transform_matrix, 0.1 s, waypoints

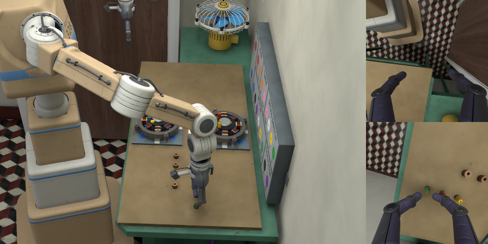R 399 -537 882, 0 0 -100, 3 100 0, 21, tips 0 -19 146, 0 19 146. L 342 271 987, 0 0 -100, 12 99 0, 89, tips 0 53 146, 0 -52 147. Base. Camera 61 -1450 2049, 22 72 -66, 96 -27 3
right matrix: -0.999 0.033 -0.002 0.399 0.033 0.999 0.000 -0.537 0.002 0.000 -1.000 0.882; gripper: 0.021; thumb: 0.000 -0.019 0.146; index: 0.000 0.019 0.146
left matrix: -0.993 0.120 0.001 0.342 0.120 0.993 0.000 0.271 -0.001 0.000 -1.000 0.987; gripper: 0.089; thumb: 0.000 0.053 0.146; index: 0.000 -0.052 0.147
base: 0.000 0.000 0.000

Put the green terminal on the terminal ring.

right matrix: -1.000 0.031 0.000 0.398 0.031 1.000 0.000 -0.537 0.000 0.000 -1.000 0.859
left matrix: -0.993 0.121 0.002 0.342 0.121 0.993 0.003 0.272 -0.001 0.003 -1.000 0.986; thumb: 0.000 0.054 0.146
